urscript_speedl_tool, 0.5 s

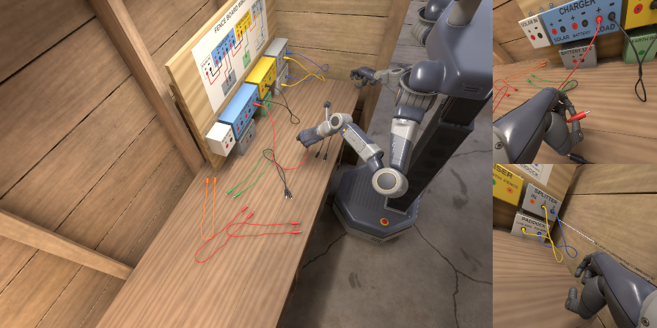R 438 966 1173, -43 85 31, -37 -48 80, 11, tips 17 29 106, 18 65 108, 6 43 74, -10 40 66, -21 39 60. L 135 962 792, -1 94 34, 100 0 5, 2, tips 18 -34 106, 19 -57 108, 6 -45 63, -10 -42 56, -22 -42 51. Base. Camera 1047, -13 81 58, 99 16 0

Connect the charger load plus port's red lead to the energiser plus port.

speedl(in_tool([0.000, 0.000, 0.000, 0.00, 0.00, 0.00]), a=5) # right
rq_move(227) # right
set_thumb([0.000, 0.000, 0.000]) # right
set_index([0.000, 0.000, 0.000]) # right
set_middle([0.000, 0.000, 0.000]) # right
set_ring([0.000, 0.000, 0.000]) # right
set_little([0.000, 0.000, 0.000]) # right
speedl(in_tool([0.128, -0.016, -0.240, 0.03, 0.04, -0.37]), a=5) # left
rq_move(255) # left
set_thumb([0.001, -0.009, -0.005]) # left
set_index([0.001, 0.008, -0.005]) # left
set_middle([0.000, 0.000, 0.000]) # left
set_ring([0.000, -0.002, 0.000]) # left
set_little([0.000, 0.000, 0.000]) # left
set_base([0.000, 0.000, 0.000])
